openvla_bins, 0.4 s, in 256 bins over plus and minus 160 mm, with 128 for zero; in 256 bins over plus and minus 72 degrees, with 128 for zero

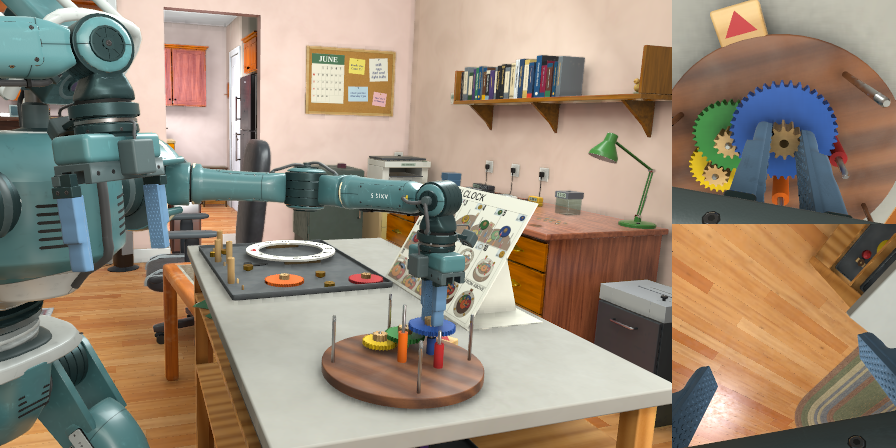R -229 26 631, 9 99 13, 36 -16 92, 110. L 170 163 1031, -3 98 18, 40 17 -90, 20. Base. Camera 424, 3 -98 -17

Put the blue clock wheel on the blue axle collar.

128 128 128 128 128 128 255 128 136 129 128 128 128 0 128 128 128
